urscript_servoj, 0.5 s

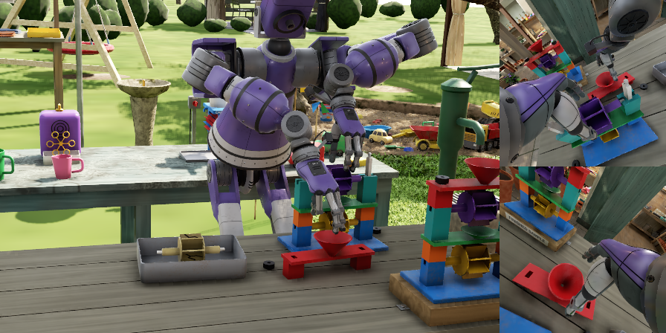R joints 129 24 -121 73 75 -38 62, 683 -91 138, -1 10 -99, 100 7 0, 96, tips 15 -13 123, 24 106 124, 6 106 125, -10 40 66. L joints 145 28 -117 118 63 -65 105, 512 23 223, 1 -10 -99, -100 -6 0, 74, tips 15 -1 125, 23 -90 125, 6 -91 125, -10 -40 66. Torso joints 384. Base. Camera 2097 -772 665, -91 32 -25, 32 95 4
servoj([2.2441, 0.4220, -2.1052, 1.2821, 1.3109, -0.6705, 1.0760]) # right
rq_move(0) # right
set_thumb([0.015, -0.013, 0.123]) # right
set_index([0.024, 0.106, 0.124]) # right
set_middle([0.006, 0.106, 0.125]) # right
set_ring([-0.010, 0.040, 0.066]) # right
servoj([2.5385, 0.4843, -2.0391, 2.0620, 1.1030, -1.1342, 1.8262]) # left
rq_move(59) # left
set_thumb([0.015, -0.001, 0.125]) # left
set_index([0.023, -0.090, 0.125]) # left
set_middle([0.006, -0.091, 0.125]) # left
set_ring([-0.010, -0.040, 0.066]) # left
set_torso([0.384])
set_base([0.000, 0.000, 0.0000])

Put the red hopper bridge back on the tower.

servoj([2.2080, 0.3765, -2.1006, 1.2565, 1.2663, -0.6691, 1.1295]) # right
set_thumb([0.016, -0.013, 0.123]) # right
set_ring([-0.010, 0.041, 0.065]) # right
servoj([2.5831, 0.7519, -2.0702, 2.1590, 1.1058, -1.1332, 1.6275]) # left
rq_move(138) # left
set_thumb([0.015, -0.016, 0.125]) # left
set_index([0.023, -0.075, 0.125]) # left
set_middle([0.006, -0.076, 0.125]) # left
set_ring([-0.010, -0.040, 0.065]) # left
